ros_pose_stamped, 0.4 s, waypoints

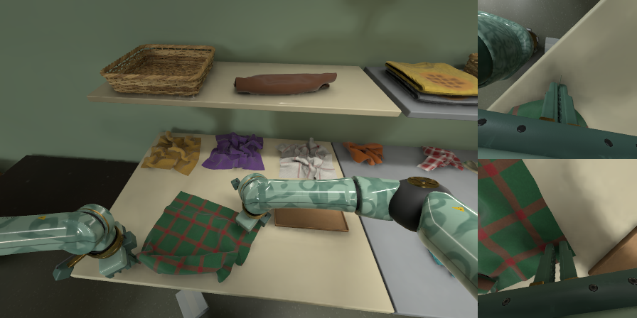R 410 -10 836, 14 0 -99, 82 -56 11, 8. L 266 322 839, 1 0 -100, 82 57 1, 2. Base. Head 6 46. Camera 136 8 1405, 69 7 -72, 10 -100 0
right_pose: {position: {x: 0.4100, y: -0.0098, z: 0.8365}, orientation: {x: 0.881, y: 0.468, z: 0.061, w: 0.031}}
right_gripper: {position: 0.0080}
left_pose: {position: {x: 0.2657, y: 0.3215, z: 0.8391}, orientation: {x: 0.461, y: 0.887, z: 0.002, w: 0.004}}
left_gripper: {position: 0.0023}
base: {forward: 0.0000, left: 0.0000, turn_left: 0.000}
head: {pan: 0.098, tilt: 0.800}

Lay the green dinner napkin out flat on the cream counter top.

right_pose: {position: {x: 0.4103, y: -0.0097, z: 0.8311}, orientation: {x: 0.881, y: 0.468, z: 0.062, w: 0.031}}
right_gripper: {position: 0.0090}
left_pose: {position: {x: 0.2656, y: 0.3215, z: 0.8391}, orientation: {x: 0.461, y: 0.887, z: 0.001, w: 0.004}}
left_gripper: {position: 0.0050}
